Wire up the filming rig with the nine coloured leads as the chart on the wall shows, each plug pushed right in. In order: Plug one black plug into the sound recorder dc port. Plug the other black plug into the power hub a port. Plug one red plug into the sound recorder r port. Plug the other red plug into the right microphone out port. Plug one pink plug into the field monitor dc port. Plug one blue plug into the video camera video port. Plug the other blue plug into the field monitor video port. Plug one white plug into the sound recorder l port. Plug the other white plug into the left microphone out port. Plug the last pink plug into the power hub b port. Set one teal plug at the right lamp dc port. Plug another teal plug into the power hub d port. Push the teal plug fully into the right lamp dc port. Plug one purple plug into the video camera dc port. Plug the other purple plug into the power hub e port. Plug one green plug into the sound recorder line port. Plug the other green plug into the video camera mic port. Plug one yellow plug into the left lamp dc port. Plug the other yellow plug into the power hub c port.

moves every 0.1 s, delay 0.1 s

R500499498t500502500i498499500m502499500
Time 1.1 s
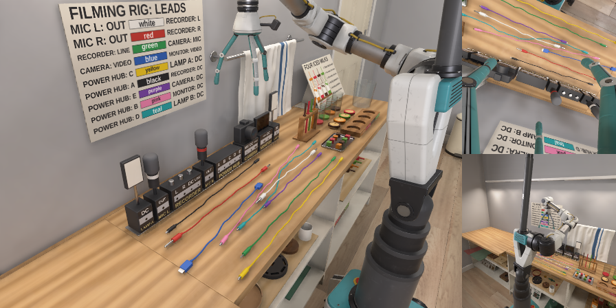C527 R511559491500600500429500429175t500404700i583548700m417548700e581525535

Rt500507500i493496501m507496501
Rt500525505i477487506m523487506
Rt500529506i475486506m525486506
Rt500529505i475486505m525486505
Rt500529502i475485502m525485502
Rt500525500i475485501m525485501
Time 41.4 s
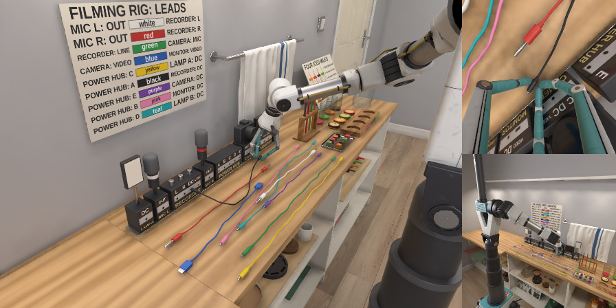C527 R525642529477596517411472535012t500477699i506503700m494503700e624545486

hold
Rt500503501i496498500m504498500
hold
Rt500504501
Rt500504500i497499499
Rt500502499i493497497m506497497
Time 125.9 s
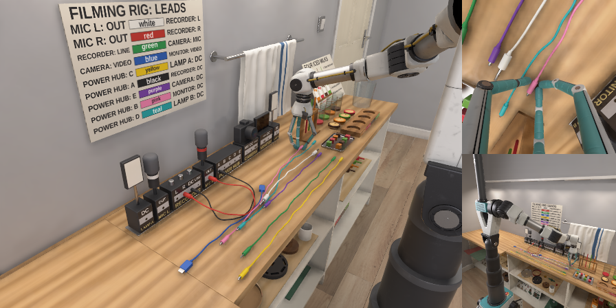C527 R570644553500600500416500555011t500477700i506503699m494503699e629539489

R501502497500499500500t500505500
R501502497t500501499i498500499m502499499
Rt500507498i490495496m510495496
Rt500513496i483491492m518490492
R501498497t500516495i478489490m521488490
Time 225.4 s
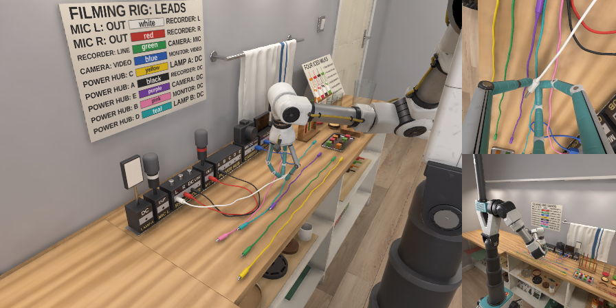C527 R543634482509598515434495575006t500480698i505501700m497501700e626574461

hold
hold
hold
R496493496500496500500
R491486492500492500500e495494509
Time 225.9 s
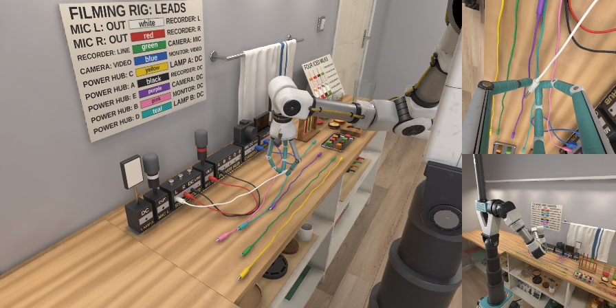C527 R543631481509598515433495574006t500480698i505501700m497501700e626574461

R484480486501485500500e490486519
R477478480501480499500e485479527
R467484471501474499500e475480524
R458492464501470499500e465489512
R452498459502467499500e460498501
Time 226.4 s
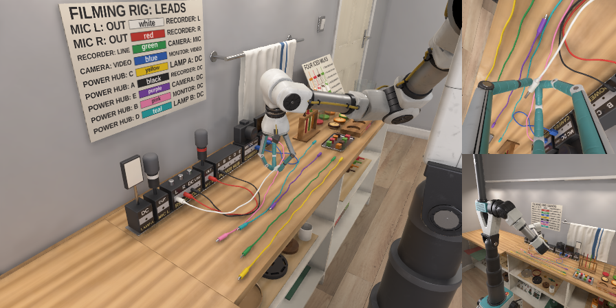C527 R533624474505598519415495552006t500480698i505501700m497501700e620568469

R449500458502466499500e458501496
R449501457502466500500e458500494
R450501458502467500500
R450501458502467501500
R450500459502467501500
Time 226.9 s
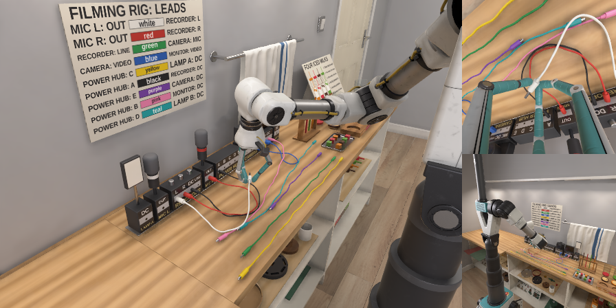C527 R506625454494597522400495496006t500480698i505501700m497501700e596568466

R450500459502466501500
R450500459502466501500
R450501459502466501500
R450501459502467502500
R453503461501468502500
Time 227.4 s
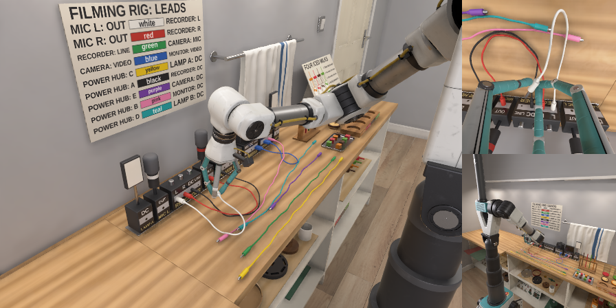C527 R482626435482597519416496446006t500480698i505501700m497501700e577564460

R457506465501471502500
R463511471501476502500e477497485
R470515478500482502500
R476516489500489501500
R481514499500494501500
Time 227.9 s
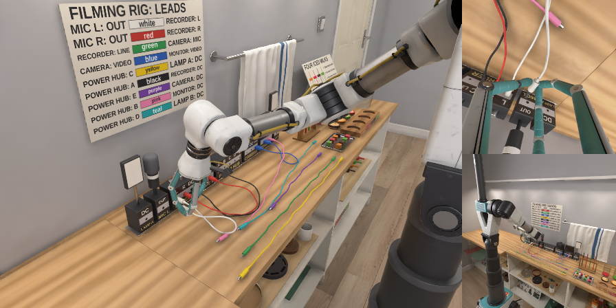C527 R466631423475596513439495421006t500480698i505501700m497501700e567563455

R485512504
R490509505
R495504503
hold
hold
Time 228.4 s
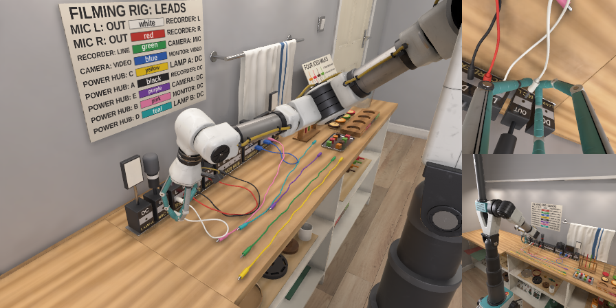C527 R461635425474596512442495419006t500480698i505501700m497501700e563562452

R500499499
hold
hold
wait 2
R498499499501500501500
R495499500
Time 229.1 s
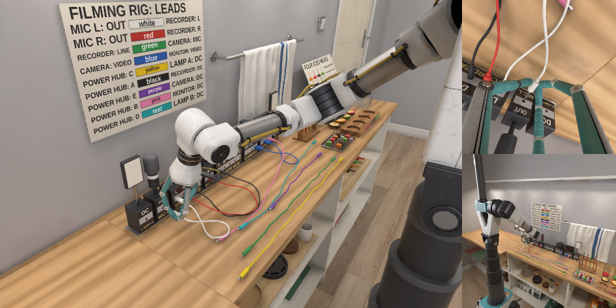C527 R460635425474596512442495419006t500480698i505501700m497501700e563562452

R493499502501501502500
R493499503
R494499504
R494499503
R495499502
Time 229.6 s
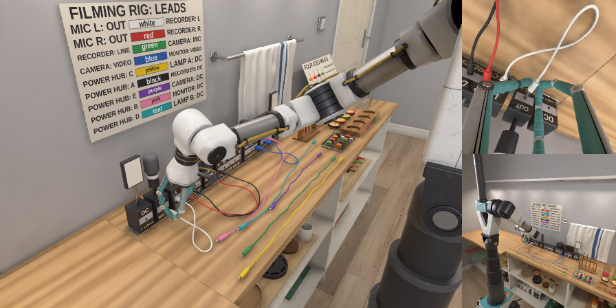C527 R458635427472595513441494419006t500480698i505501700m497501700e562562451

R496499501
hold
hold
hold
R500499500502500502500
R499500500504500505500
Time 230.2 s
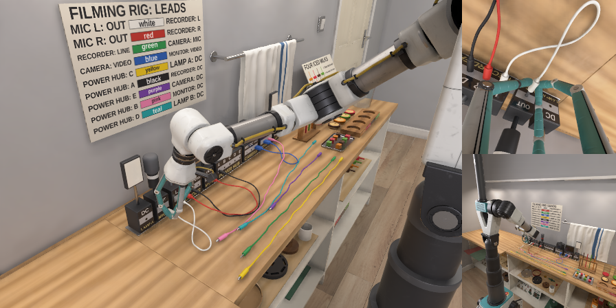C527 R456635427472595513441494419006t500480698i505501700m497501700e561561451

R498500501506500508500
R497500502508501510500
R496500502507501510500
R496500501506501508500
R497499501504500505500
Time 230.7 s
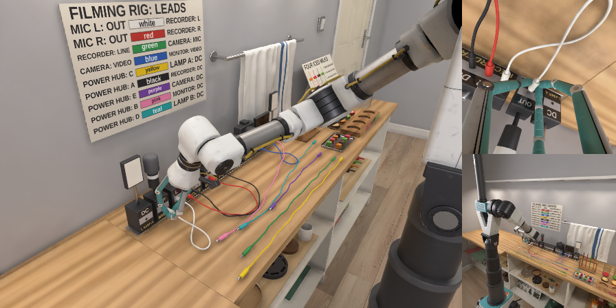C527 R455636429462590522441495419006t500480698i505501700m497501700e565564451

R498499500502500503500
hold
hold
hold
R497498501501500501500t500521493i470485484m529484483
R496498502502500502500t500531488i460478475m540477474
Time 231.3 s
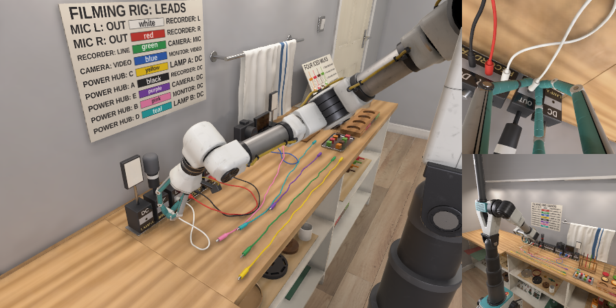C527 R454636429458588524441494419006t500480698i505501700m498501700e566565451

R495498503502500503500t500531488i459478474m540477473
R493498504503500503500
R491497505503500504500i458478474
R490497506503500504500
R491497505503500504500
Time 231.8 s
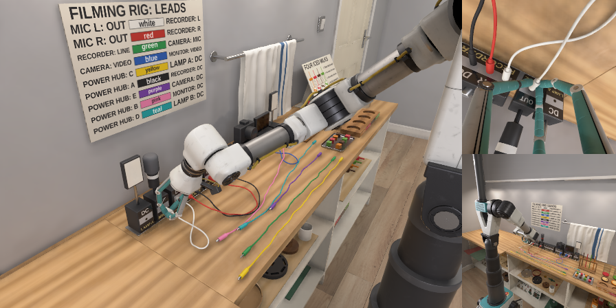C527 R453635430456585527441495419005t500481698i506501700m499501699e566566450

R492497504
R494497503502499503500
R495496502501499502500
hold
hold
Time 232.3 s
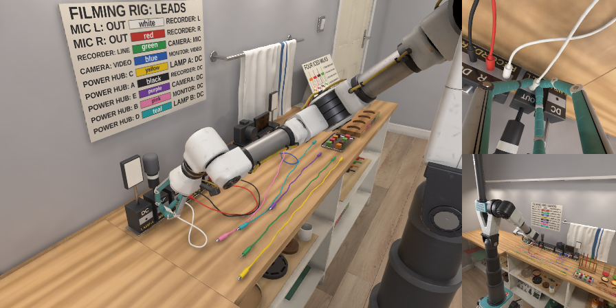C527 R452635431453583529441495419005t500481698i506501700m499501699e567566450

R495497502t500527490i461480477m535479477
R496497501t500522493i467483482m530482482
R498498500t500518494i471486485m526484485
R499498499t500516496i474488488m523486488
R500499499t500514496i476489489m520488489
R500499498t500513497i478490490m519489490
Rt500512497i479491491m518489491
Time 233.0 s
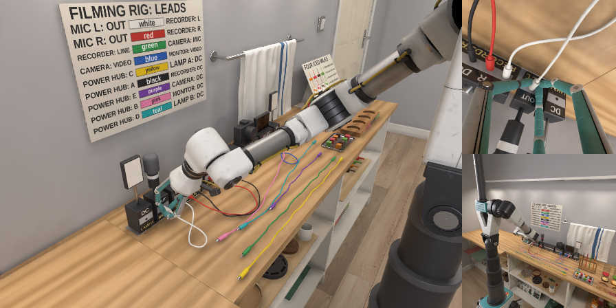C527 R452635431452583529441495419006t500480698i506501700m499501700e567566450

Ri480491491m517490491
Rt500511497i481491491
Ri481492492m516490492
Ri482492492m516491492
Rt500496500i500502500m497502500
hold
Rt500497499
Rt500496499i499501499m499501499
Rt500496500
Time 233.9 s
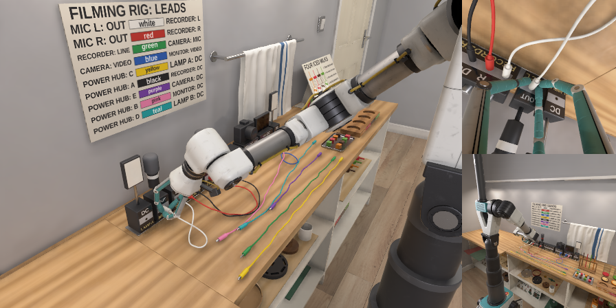C527 R451635431452583529442495419012t500476698i506503700m495503700e567566450

R501499499t500496502
Rt500499502
Rt500499501
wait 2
R501497498
R502493496
R505486494
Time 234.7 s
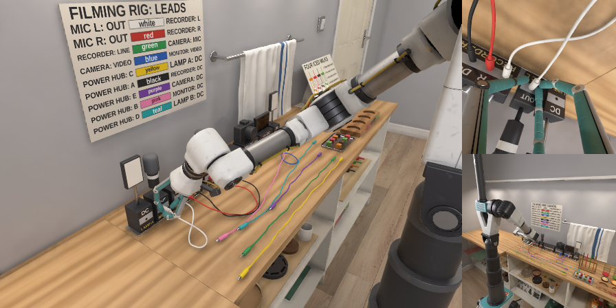C527 R452635431452583529442495419016t500471699i506503699m494503699e567566450

R510480492
R517477488500499499500e507496511
R524477486499496498500e510495516
R529480487498487495500
R533485490497478491500
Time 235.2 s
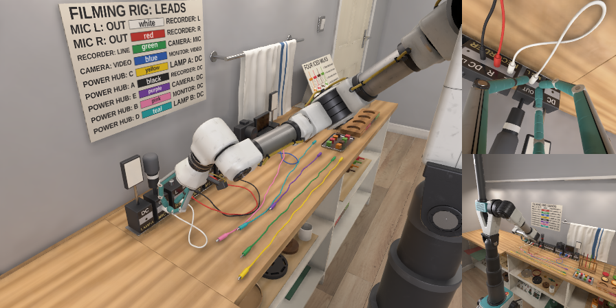C527 R458626426452584527444495417016t500471699i506503699m494503699e571565456

R532491492496468487500
R530496493496462484500
R528499494498459483500
R527500493500458482500
R526500492502458482500
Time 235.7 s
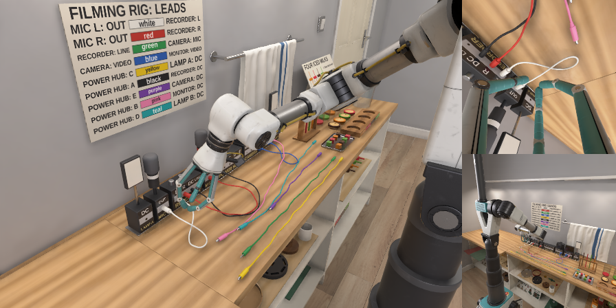C527 R472624422462592503487498401016t500471699i506503699m494503699e576556469

R526501491504458482500
R526502490506459483500
R527503489508461485500
R529508489508467488500
R530513488507474491500
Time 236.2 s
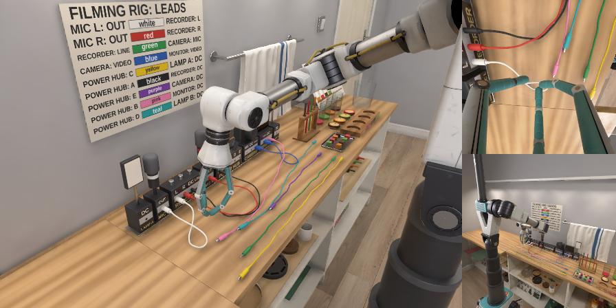C527 R487626417492600495554500416016t500471699i506503699m494503699e567542473

R528515490505483494500
R521513492503490496500
R512508495502495498500
R505503497
hold
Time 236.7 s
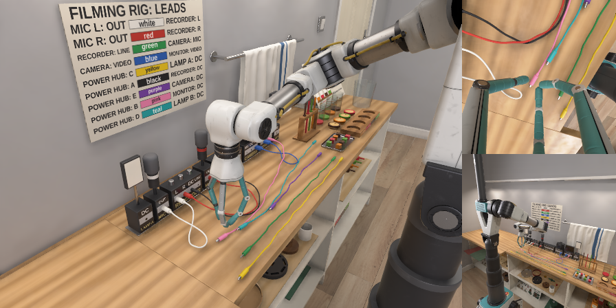C527 R497632414500600500571500430016t500471699i506503699m494503699e567543472

hold
hold
R500505499
R499511499500501500500
R498519498
R498522498500501500500
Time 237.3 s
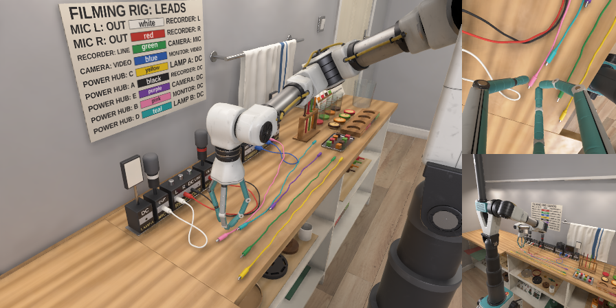C527 R498634414500600500571500430016t500471699i506503699m494503699e567544471

R499522499
R499519500
R500514499
R500509499
R500504498
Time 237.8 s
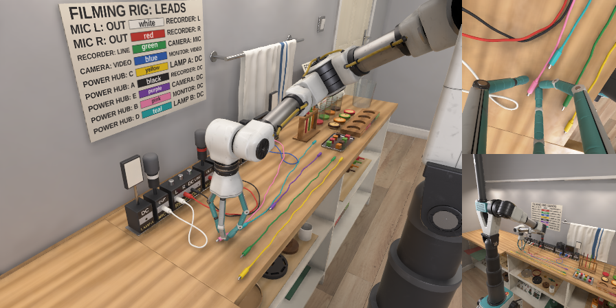C527 R497644414500600500571500429016t500471699i506503699m494503699e567548468

R501503499
Rm500500501
Rt500501501m501499501
Rm502499501
Rt500502500i498500500
Rt500506500i496498500m503498500
hold
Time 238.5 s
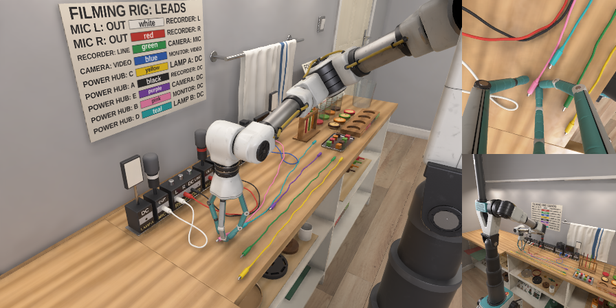C527 R497644414500600500571500429015t500472700i506503699m495503700e567548468

Rt500505500
Rt500506500
hold
Rt500505500
Rt500503499i495498498m504498498
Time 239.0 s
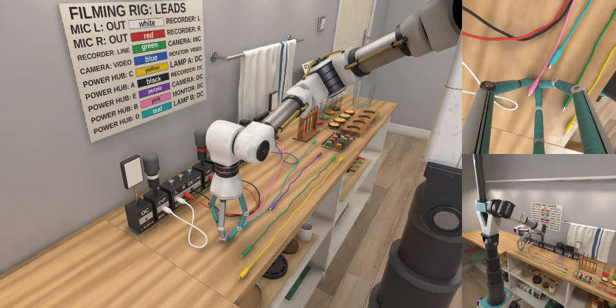C527 R497644414500600500571500429008t500480700i506502700m495503700e567548468

Rt500509497i488494495m512493495
R501500499t500515495i480489491m519489491
R501495499t500516494i479488490m521488490
R501485499
R500475499m521488490
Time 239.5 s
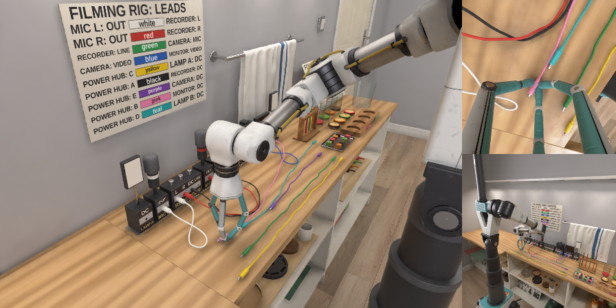C527 R497643414500600500570500429004t500484698i504502699m496502699e567548469

R500472499
R500476499
R500485499
hold
hold
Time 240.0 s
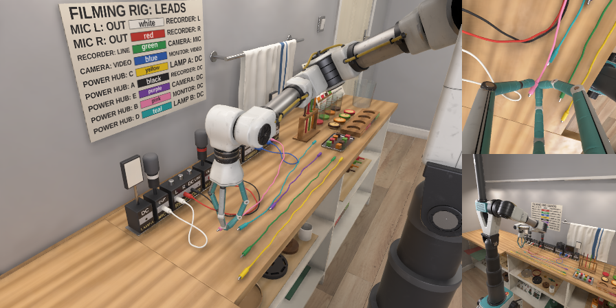C527 R497634414500600500570500429004t500484698i504502699m497502699e566544471

hold
R501493503500502500500
R502487507499505501500
R502479513499509502500
R503475519498513502500
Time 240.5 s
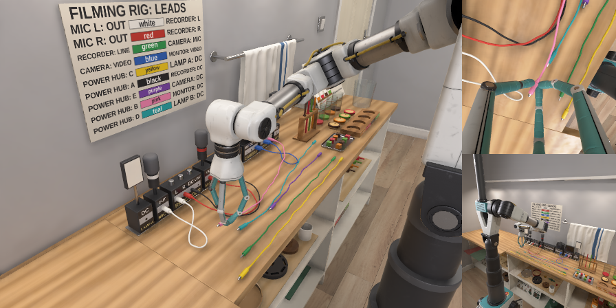C527 R497631416499600499568500426004t500484698i504502699m497502699e567543472

R504478530498520503500
R506486541497526504500
R508495550497531506500e545496524
R509499556497534507500
R509501558498536508500
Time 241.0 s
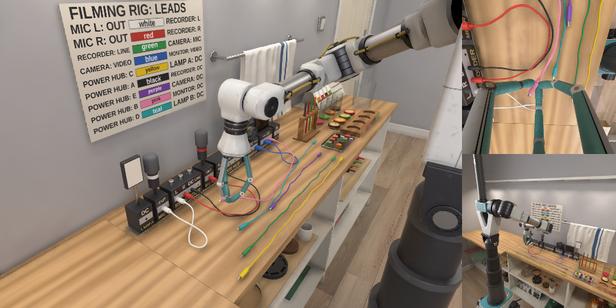C527 R499624436490599497531500405004t500484698i504502699m497502699e585540483

R509502559499537508500
R509502558500537508500
R508502558501537508500
R508503556502536508500
R508504555503534508500
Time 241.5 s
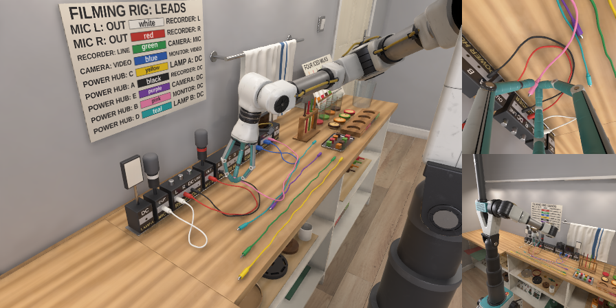C527 R502626464478597506473500404004t500484698i504502699m497502699e604541488

R506508548503529506500
R505514540503522505500
R502518531503516503500
R501520525502511502500
R495517519
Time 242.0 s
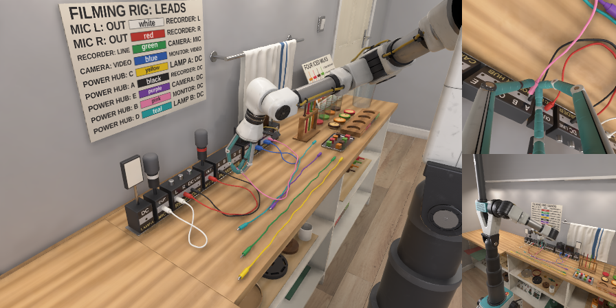C527 R504632483476595517442500418004t500484698i504502699m497502699e609544487

R491515514501503501500
R489511509
R491507506
hold
R498500500
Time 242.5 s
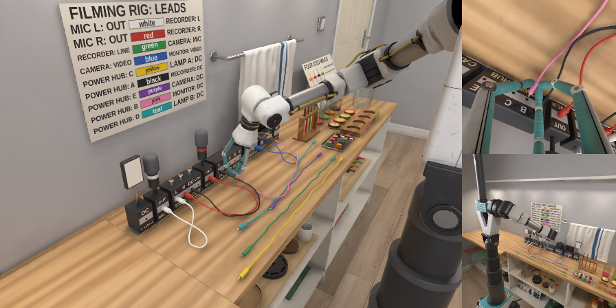C527 R500638488475595518440500420004t500484698i504502699m497502699e606546485

hold
hold
hold
hold
hold
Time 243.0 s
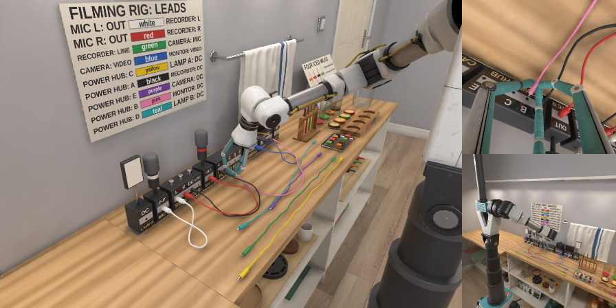C527 R500638488475595518440500420004t500484698i504502699m497502699e606547485

R499499499
R498499500501500501500
R496499501
R496499502501499501500
R496498502
R497498501
R498498500
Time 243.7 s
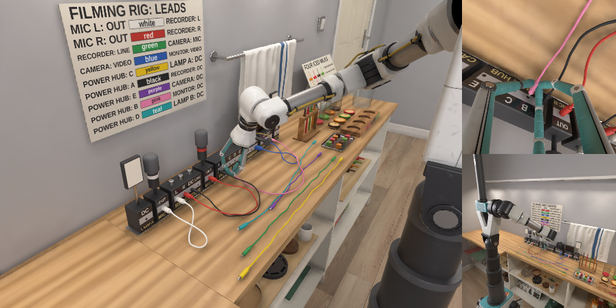C527 R498638489474595519441500419004t500484698i504502699m497502699e605547485

R498499500
hold
Ri479489490
R500498499
hold
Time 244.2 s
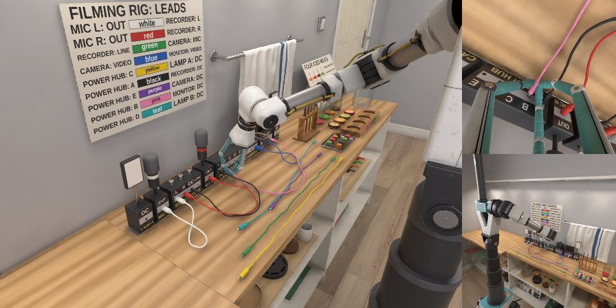C527 R498638489474595519441500419004t500484698i504502699m497502699e605547485

hold
R500498499
R500497499
R500496499
R499495499e501495503
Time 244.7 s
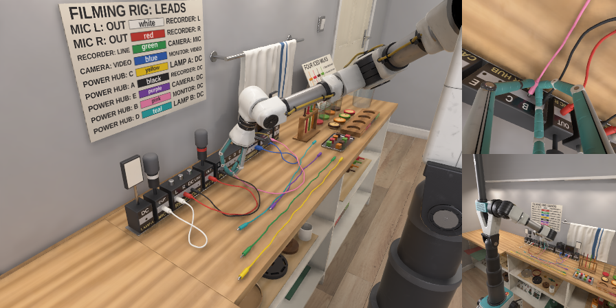C527 R498638489474595519441500419004t500484698i504502699m497502699e605547485

R499495500501499501500
R499494500
R499495500501500502500
hold
Rt500511497i480491491m519490491
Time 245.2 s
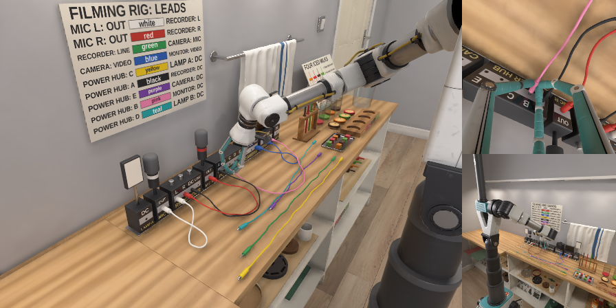C527 R497636490472594520441500419000t500490696i504498699m497498699e605545486

Rt500508498i479492490m521491490
Rt500494504i498503501m501503501
Rt500498503
R500498499
Rt500504500
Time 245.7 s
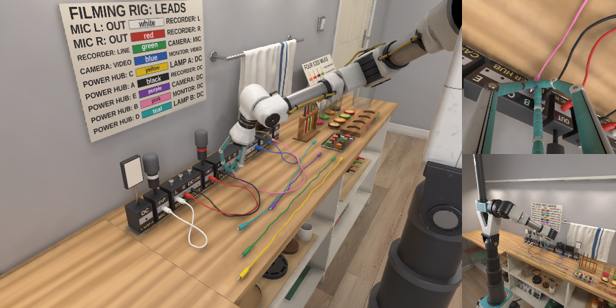C527 R497636490472594520441500419003t500487699i505501700m495501700e606546486

Rt500505500
hold
R500498498t500504500
Rt500505500
R500498499t500505500
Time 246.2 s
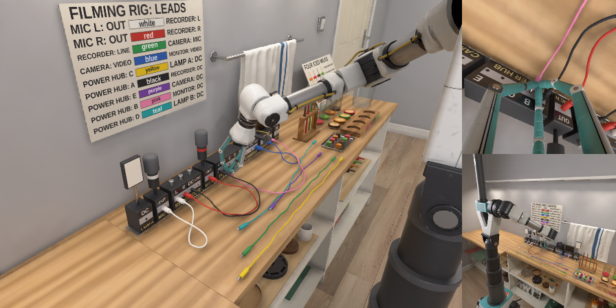C527 R497635490472594520441500419000t500492700i505502701m495502701e605545486

Rt500505498i491496497m508496497
Rt500511495i484491492m516491492
Rt500517492i476486488m523486488
Rm523486488
Rm523487488
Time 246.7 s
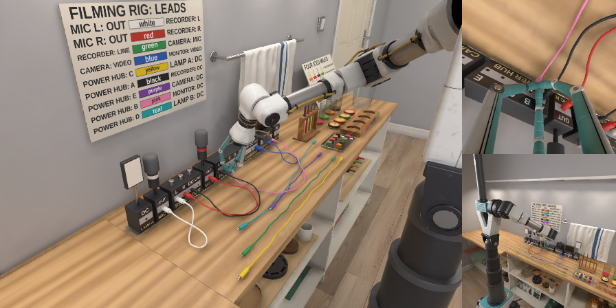C527 R497635490472594520441500419000t500495699i504502700m496502700e605545486

Rt500495500i502501500m498501500
Rt500496499
Rt500496499
Rt500494500
Rt500493501i499500499m500500499
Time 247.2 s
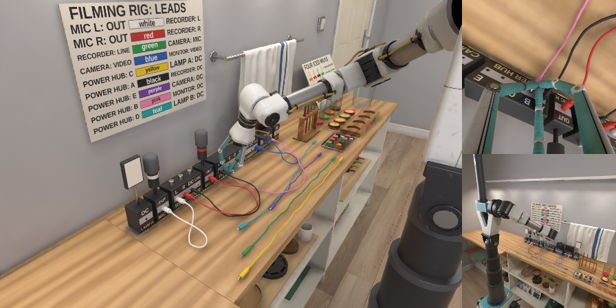C527 R497635490472594520441500419002t500491698i506503700m494503700e605545486

Rt500492501
Rt500492501
Rt500492501m500501500
Rt500492500
Rt500494500m500501501
